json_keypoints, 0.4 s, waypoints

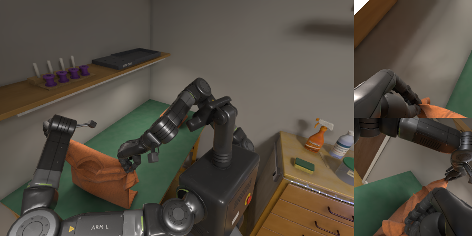R 300 210 264, 10 3 -99, 75 65 9, 0, tips 15 36 123, 21 48 125, 3 46 125, -12 47 122, -28 49 110. L 645 315 265, 37 11 -92, -91 23 -34, 0, tips 14 -40 125, 22 -49 125, 7 -51 125, -13 -47 122, -28 -49 110. Base. Camera -106 457 776, 54 -66 -52, -74 -67 8
{"right": {"points": [288.0, 206.1, 382.9, 292.1, 203.1, 262.6, 307.1, 216.2, 264.4], "thumb": [15.5, 36.5, 123.3], "index": [21.3, 48.4, 125.0], "middle": [3.4, 45.8, 125.0], "ring": [-12.2, 47.0, 121.7], "little": [-27.9, 49.2, 109.7]}, "left": {"points": [600.4, 301.8, 375.5, 635.8, 317.5, 261.5, 654.1, 312.9, 268.3], "thumb": [13.9, -39.5, 124.6], "index": [21.8, -48.6, 125.1], "middle": [6.8, -51.1, 125.5], "ring": [-12.6, -46.9, 121.5], "little": [-27.5, -48.8, 109.5]}, "base": [0.0, 0.0, 0.000]}

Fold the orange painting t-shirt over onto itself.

{"right": {"points": [288.1, 206.4, 382.8, 292.1, 203.2, 262.5, 307.1, 216.3, 264.3], "thumb": [20.3, 71.7, 104.2], "index": [17.8, 26.6, 113.8], "middle": [4.7, 36.7, 118.9], "ring": [-12.2, 47.6, 121.7], "little": [-27.8, 49.1, 109.7]}, "left": {"points": [600.9, 302.7, 375.4, 636.0, 318.1, 261.3, 654.2, 313.4, 268.0], "thumb": [20.3, -80.2, 101.4], "index": [17.9, -25.6, 113.4], "middle": [5.0, -39.8, 119.6], "ring": [-12.6, -46.8, 121.5]}, "base": [28.7, -95.2, 0.000]}
